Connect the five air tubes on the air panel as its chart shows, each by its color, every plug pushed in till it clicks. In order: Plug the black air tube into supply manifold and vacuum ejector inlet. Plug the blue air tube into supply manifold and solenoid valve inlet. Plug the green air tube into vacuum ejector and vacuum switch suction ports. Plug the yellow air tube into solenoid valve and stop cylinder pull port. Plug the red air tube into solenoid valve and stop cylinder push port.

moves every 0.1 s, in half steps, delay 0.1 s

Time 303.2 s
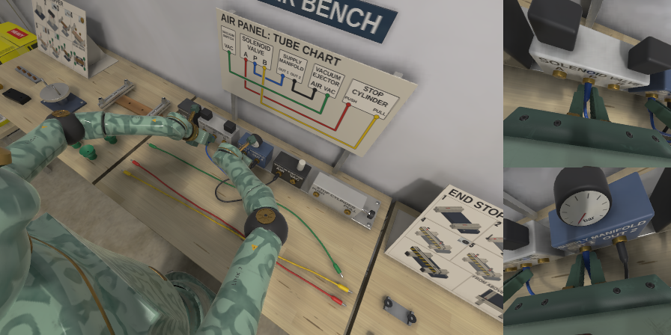C558 R501690383518579558583520447012e517620288 L471690402542580542582485445012e381626357

hold
R498498497500500500516 L498498497500500500516
hold
hold
hold
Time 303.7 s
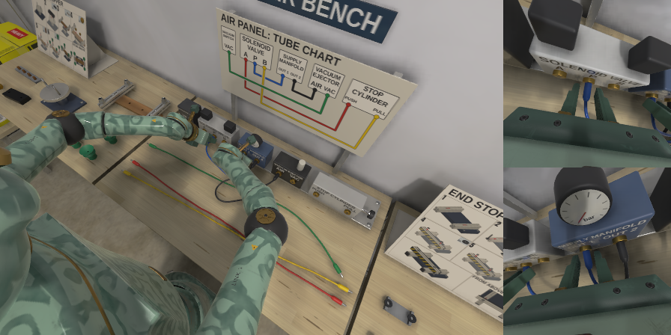C558 R500689382518579558583520447028e517620288 L471689401542580542582485445028e380626357

R501496497 L499496498
R497486492 L493486493500502500500
R495476482500502500500 L488476489500500500500
R500468471500512500500 L485476488500490500500
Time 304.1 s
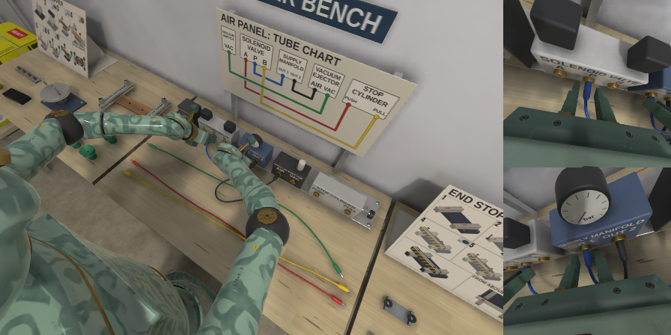C558 R500688382518579558583520447028e518620287 L470688401543580541582485444028e379626357

R512464459499524498500 L484478489501480502500
R531460442496538498500 L475476490502470503500
R551458424496548498500 L466472491502462503500
R565466416496552498500e543468482 L459474491502460503500
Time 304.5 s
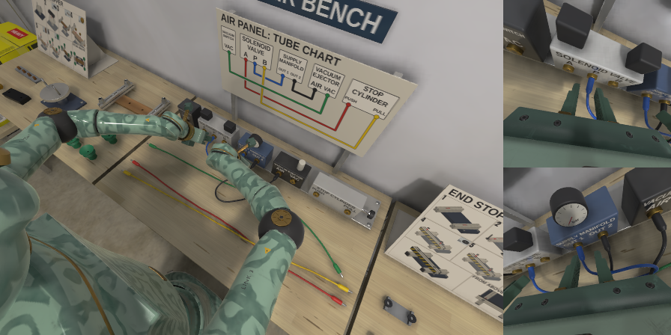C558 R503681373528580554573519434028e525615285 L466683399536581547589486456028e377624358

R571472414493554497500 L454476492502458503500
R576478415493554497500 L452480493502456503500
R578484414493554497500 L449484495502456503500
R579488416493554497500 L448488493500458504500
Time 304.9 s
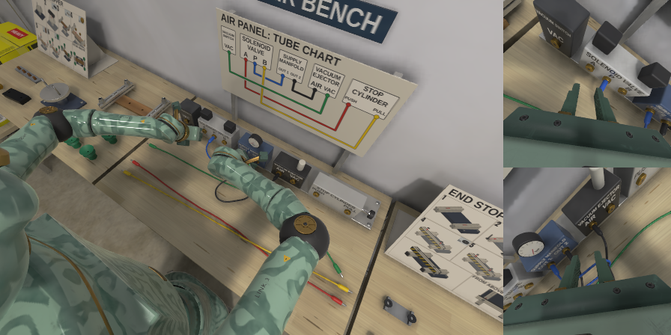C558 R517674355547580537543516411028e535609280 L456678397518580557598489485028e375624358

R577490417493554497500 L446490494500458504500
R579494416493556500500 L445494495500456504500
R578496419493554500500 L446496494500458504500
R578498419493554500500 L447498496499458506500
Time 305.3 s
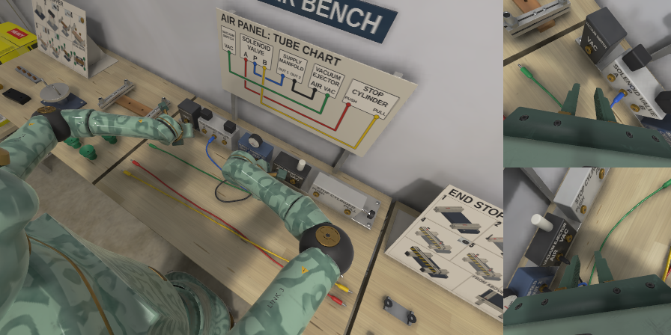C558 R534673337557581513506512401028e543605274 L445676396498580560598491516028e374624358

R577502417493554500500 L446500497499456506500
R577504420494554502500 L447502496498458504500
R576508418494554502500 L446506494498458504500
R576510418494554502500 L447510496498456504500
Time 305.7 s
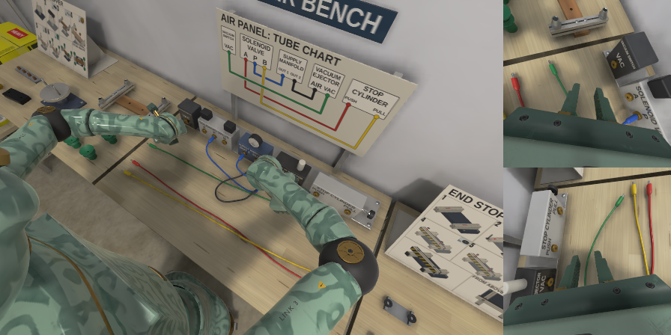C558 R551673320557581487467508406028e549601266 L434676396478580555589494545028e374623358

R573514422495554503500 L450514496498456504500
R573520425495554503500 L453520497498458504500
R567528426495552503500 L455524496498458504500
R555534434498552504500 L462526496498458504500
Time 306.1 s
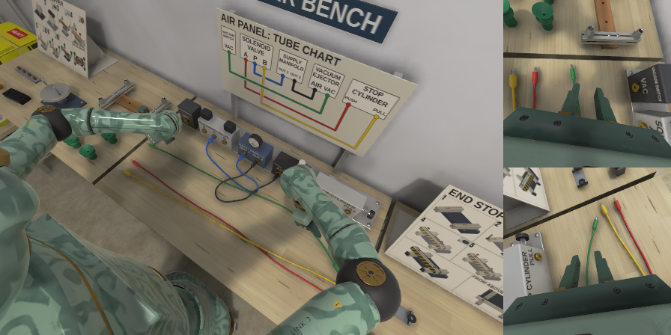C558 R567676303545581464433504426028e555602258 L423679395460580544571497571028e374623358

R540536448498548504500 L473524496498462504500
R524532468497538502500 L484518498498470504500
R511524484498526501500 L492512498498480501500
R502512492 L494506499500490500500
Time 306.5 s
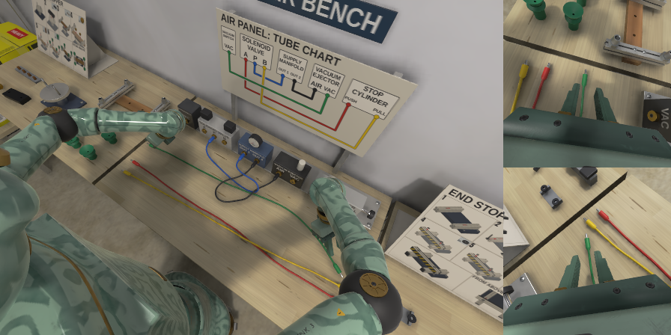C558 R576684292528581449412500453028e556606255 L417684395447580529549500587028e378624358

R498504497500502500500 L497502499
R499500498 L499500498
hold
hold
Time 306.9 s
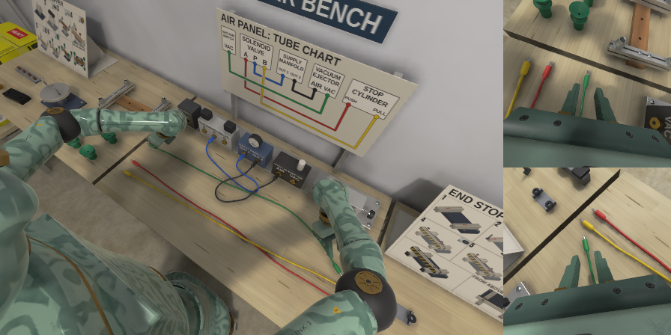C558 R576686291525581447409500458028e556608256 L416686394446580527545500590028e379624358

R503502493 L494502502
R507506486 L486506504
R511516474500498500500 L475516509
R516524466 L468526513
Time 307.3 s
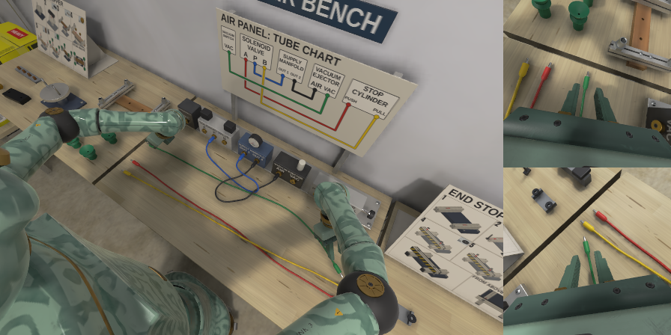C558 R577687289525581447410500457028e556608255 L414687395446580527545500589028e378625358

R516534466500498500500 L470534512
R515540471500498500500e503516486 L475540509
R510540482500496500500 L484538505500502500500
R505534490 L492534503
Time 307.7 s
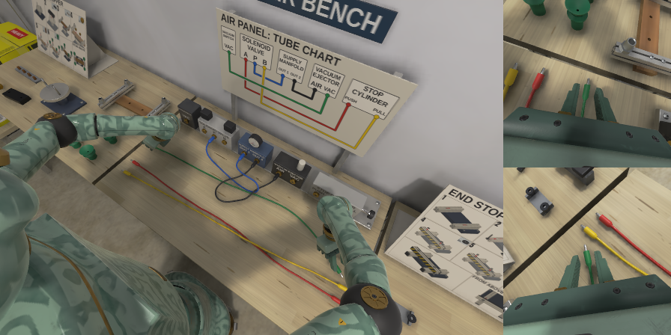C558 R581695283526581447410500456028e558611250 L408695398446580527544500590028e375628356

R502524496 L498524501
R499516498 L499514498
R500508500 L499506498
R500504500
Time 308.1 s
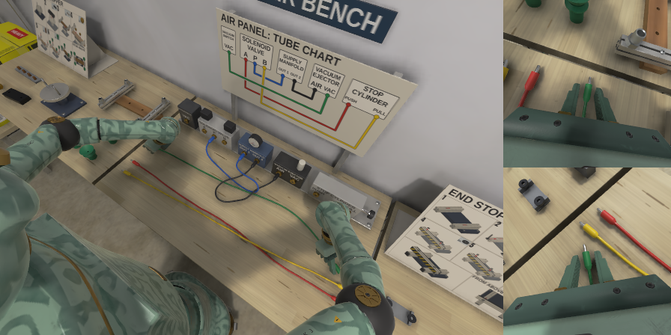C558 R581700282526581448411500455028e557615251 L408699398446580527545500589028e375630355

L500500500
L500500500
hold
R499500498500500500472 L500500500500500500472
hold
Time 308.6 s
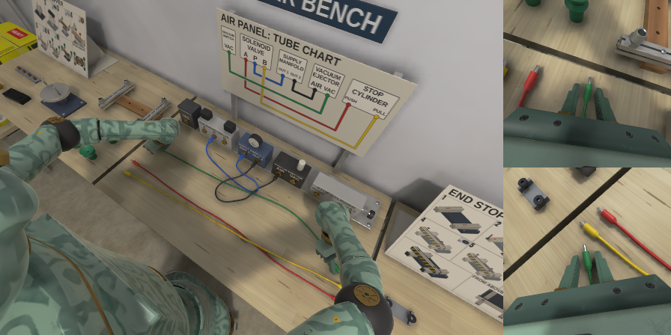C558 R581700282526581448411500455027e557615251 L408700398446580527545500589028e375631355

hold
hold
hold
L499498498
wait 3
R498490501 L500494500
R497478502500498500500 L500488500500502500500
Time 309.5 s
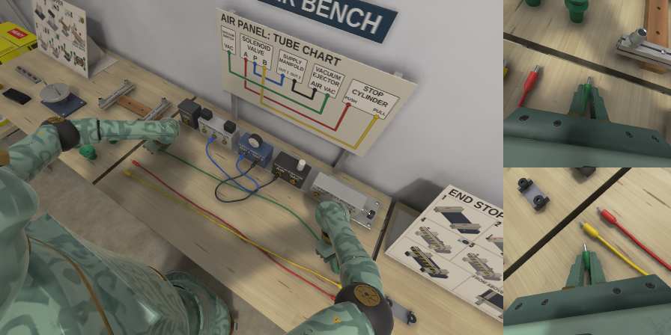C558 R581700282526581448411500455012e557615251 L408700398446580527545500589012e375631355

R493460512500488500500 L501476502500508500500
R487446520500478500500 L504466502500518500500
R480446532500466500500 L506462506500528500500
R476452540500454500500 L507462507500536500500
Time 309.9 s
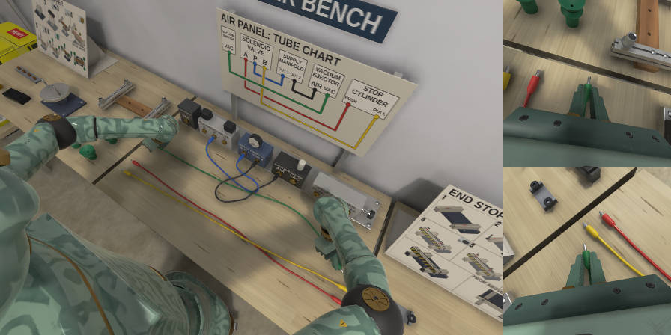C558 R580692284531581451415500447012e558610249 L408695399448580531551500586012e373628355

R471460547500450500500 L511462510500540500500
R469466551500448500500 L515464512500540500500
R465474553500448500500 L518466512500540500500
R465478556500450500500 L520468513500540500500
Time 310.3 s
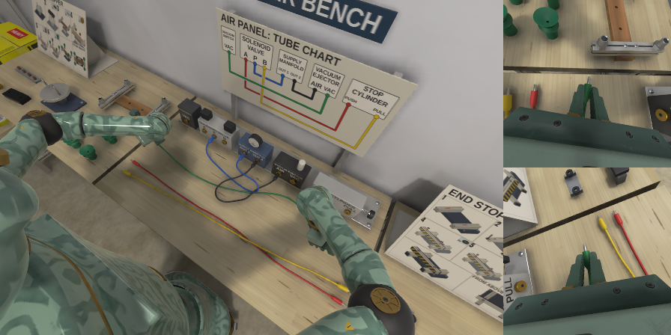C558 R574683294546581465439500421012e559605250 L411687401459580544573500568012e366625355

R463482557500450500500 L523470514500540500500
R463484557500450500500 L527472516500540500500
R462488560500448500500 L529476519500542500500
R461490561500448500500 L531482523499542498500
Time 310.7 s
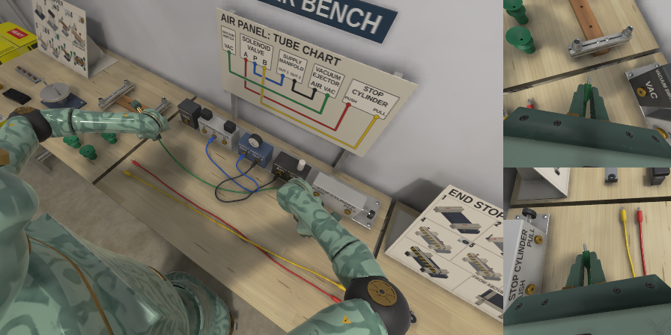C558 R566679307556581484473500404012e557604253 L416681404474580555590500543012e362622355

R460494559501450502500e493500514 L533488522499540498500
R459496562501448502500 L536494522500540500500
R459500562502448499500 L536502522500542500500
R459504562502448499500 L533508522500542500500
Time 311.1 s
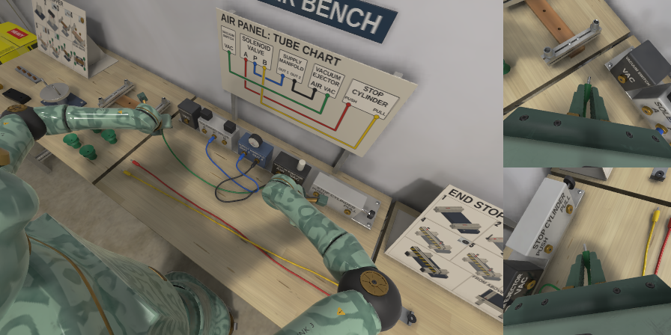C558 R558678320558581506511499401012e556605257 L423678409491580560599500514012e360620355

R459508562501448502500 L530516521500542500500e493494500
R461514561501448502500 L528522518499542498500
R462520560501448502500 L524526515499540498500
R466524558501448502500 L520528513500540500500
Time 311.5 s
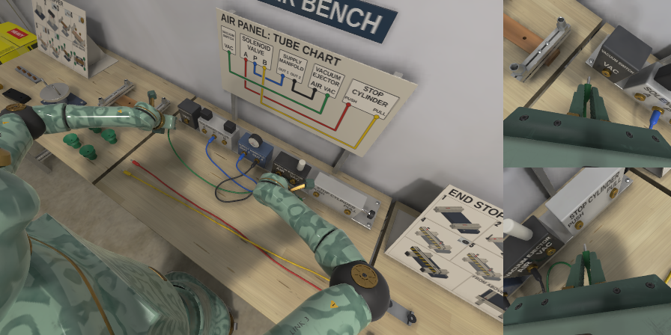C558 R549680333551581527548499412012e554608259 L430681413510580559599501483012e359620355

R475530550503450501500 L518528510500542500500
R482532538503452501500 L514524507499540498500
R489528524501460502500 L507518503499530498500
R496518512500472500500 L503514501500520500500
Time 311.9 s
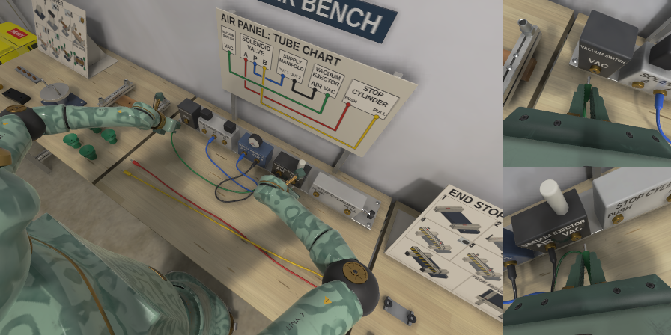C558 R543686345538581544576500436012e552612260 L435687416527580554589500454012e358620354

R500512504 L502510499500510500500
R503508501 L503506501
R502504499501500502500
hold
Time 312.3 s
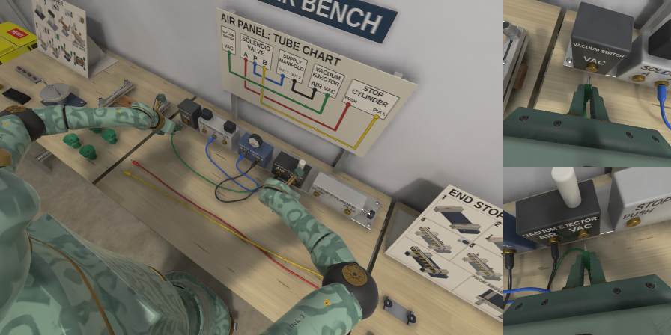C558 R543689346532581548584500446012e552614260 L435689416532580551584500446012e358621354

L497500499
hold
R500500500
hold
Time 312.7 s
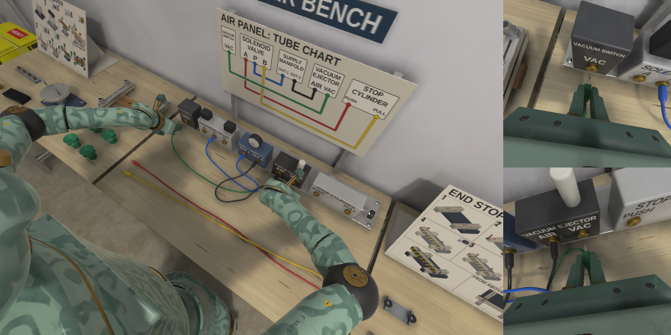C558 R543689346531581549584500446012e553614259 L435689416532580551584500446012e358621354

hold
hold
hold
L500498500500502500500
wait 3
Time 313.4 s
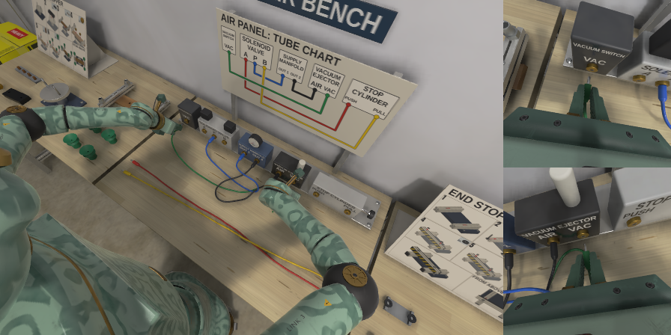C558 R543689346531581549584500446012e553614259 L435689416533580551584500446012e358621354

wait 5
R500498500
R502498503 L504498502498502501500
R504500507 L506498506
R507500510 L507498507497502502500
R507500510 L507498507497504502500
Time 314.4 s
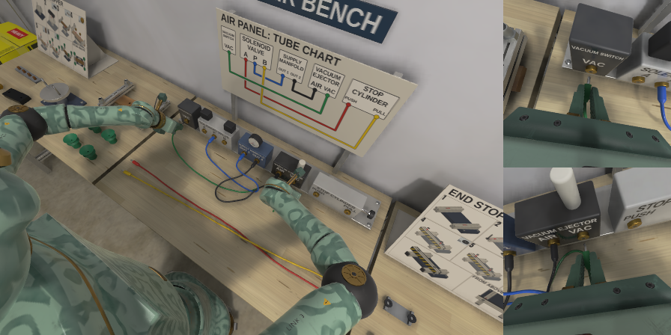C558 R544689347531582549584500446012e552614260 L436689417533581550583500445012e359620355

R505498508 L507498507
R505498508 L507498507
R507498507 L505498508
R505500508 L505498508
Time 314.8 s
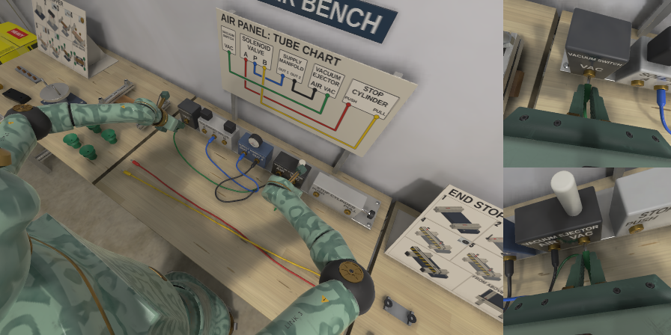C558 R545689350531582549584500446012e551614261 L438689419533581548583500444012e362620356

R505500508 L505498508
R507498510 L507496510
R508498512 L508496512
R510498515 L509496513
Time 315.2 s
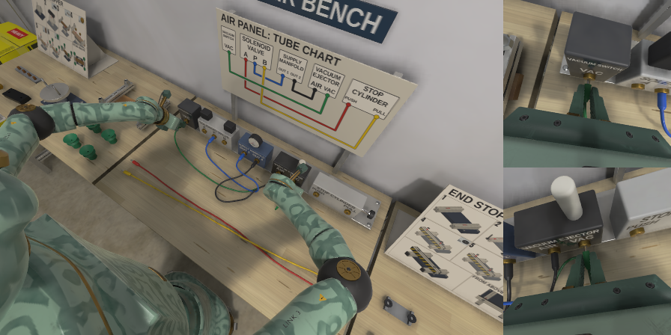C558 R546689351531582548584500446012e551614262 L438689420532582547583500444012e364621356

R509498513 L510496512
R510500515 L511496514
R512500518 L514496517
R513500520 L513498520
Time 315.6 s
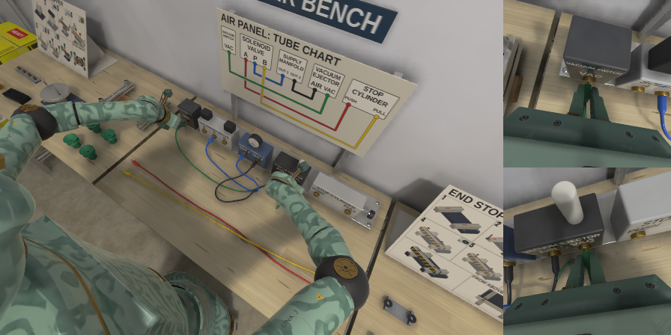C558 R547689352531582548584500446012e550614263 L439689422532582547583500444012e366621357

hold
R508498512503500498500 L509496511
R505498508 L507496507
R503498505e500494500 L504496502
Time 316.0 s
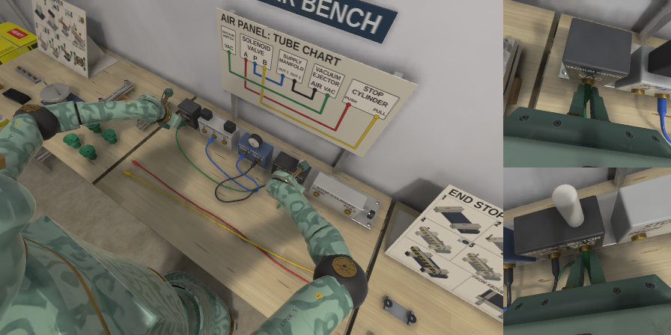C558 R547689353531582548584500446012e549614264 L440689422532582547583500444012e367621357

R500498500 L502496499
R498498497 L500496496
R497498495 L498496494
hold
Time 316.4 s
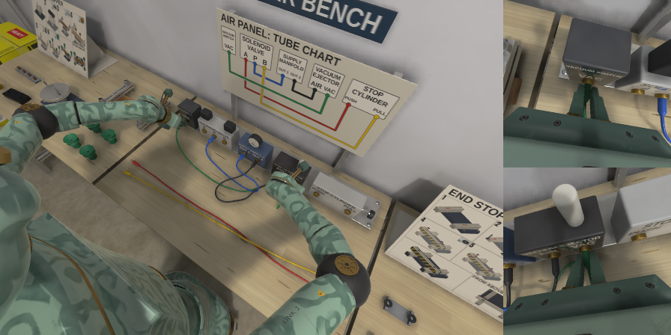C558 R547689353532581549584500446012e550614263 L440689422532582548583500444012e365621357

hold
R498496497 L498496497
hold
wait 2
R498498497500500500516 L498496497500500500516
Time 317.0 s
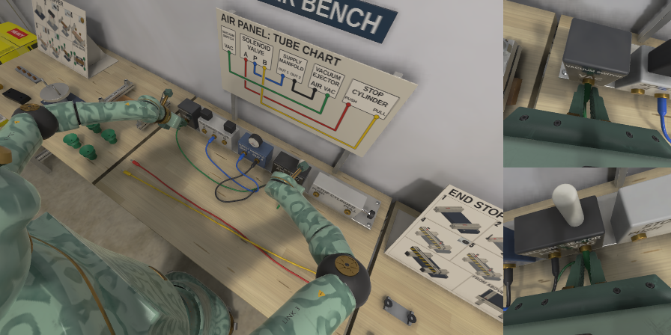C558 R547690353532581549584500446012e550614263 L440689422533581548583500444012e365621356

hold
hold
L499500498
R502498499 L499500498
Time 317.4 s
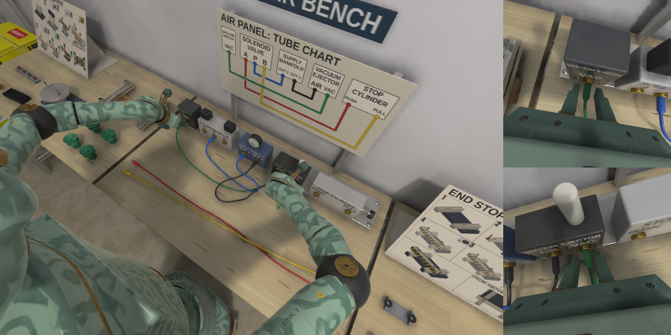C558 R547689352531581549584500446028e550614263 L439689422533581548583500444028e365621356

R497488492 L497490492
R491476487 L491476487
R490468478500508500500 L488468482500492500500
R492466469500518500500 L483468478500480500500
